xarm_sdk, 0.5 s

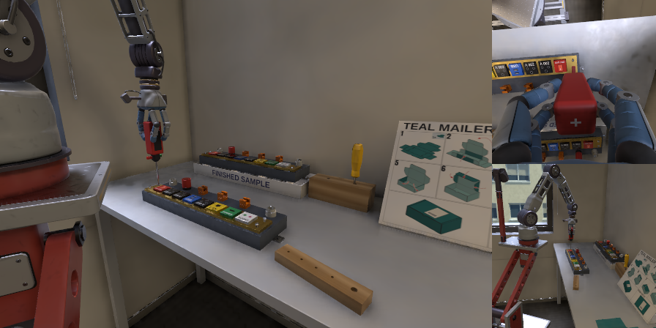R 623 -234 213, 1 2 -100, 90 43 1, 34, tips 19 -24 145, 18 26 145, -18 25 145, -18 -23 145. Camera -221 -188 324, 88 -39 -25, -41 -91 -1
arm.set_servo_cartesian([622.6, -234.1, 213.3, 179.2, -0.6, 115.7])
arm.set_gripper_position(231)
arm.move_thumb(18.9, -24.3, 144.9)
arm.move_index(18.4, 26.0, 145.4)
arm.move_middle(-18.4, 25.0, 145.3)
arm.move_ring(-18.4, -22.9, 144.5)

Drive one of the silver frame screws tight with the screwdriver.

arm.set_servo_cartesian([619.8, -228.2, 237.2, 179.3, -0.6, 115.6])
arm.set_gripper_position(132)
arm.move_thumb(18.4, 17.7, 119.3)
arm.move_index(18.4, -31.8, 103.3)
arm.move_middle(-17.4, -32.2, 101.6)
arm.move_ring(-18.4, 30.6, 104.8)
